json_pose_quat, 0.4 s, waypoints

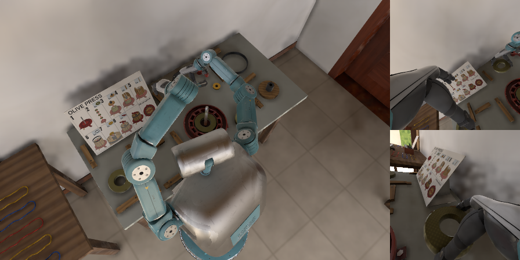R 625 -340 860, -20 38 -90, 85 53 3, 96, tips 15 -19 119, 22 111 121, 4 109 123. L 405 -63 1262, 0 0 -100, -100 0 0, 96, tips 15 12 123, 21 -106 124, 4 -106 125. Base. Camera -36 246 2107, 30 -31 -90, -70 -71 1
{"right": {"position": [0.625, -0.340, 0.860], "rotation": [0.184, -0.470, -0.855, -0.121], "gripper": 0.096, "thumb": [0.015, -0.019, 0.119], "index": [0.022, 0.111, 0.121], "middle": [0.004, 0.109, 0.123]}, "left": {"position": [0.405, -0.063, 1.262], "rotation": [0.000, 0.707, -0.707, 0.000], "gripper": 0.096, "thumb": [0.015, 0.012, 0.123], "index": [0.021, -0.106, 0.124], "middle": [0.004, -0.106, 0.125]}, "base": [0.000, 0.000, 0.000]}

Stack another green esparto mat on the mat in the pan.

{"right": {"position": [0.567, -0.324, 0.945], "rotation": [0.205, -0.334, -0.915, -0.097], "thumb": [0.013, -0.009, 0.121], "index": [0.021, 0.092, 0.126], "middle": [0.005, 0.102, 0.124]}}
